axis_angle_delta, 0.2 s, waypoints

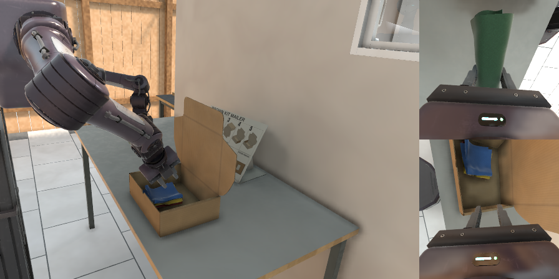R 379 -210 1000, 47 37 -80, 85 4 52, 36. L 429 272 940, 1 0 -100, -100 -10 -1, 47. Base. Camera 54 -1011 1461, 47 81 -34, 87 -48 6

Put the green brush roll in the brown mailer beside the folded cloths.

right position: 0.0 0.0 0.0
left position: -0.4 -0.9 1.5; rotation: 0.00 0.02 1.00 3.5; gripper: 4.2
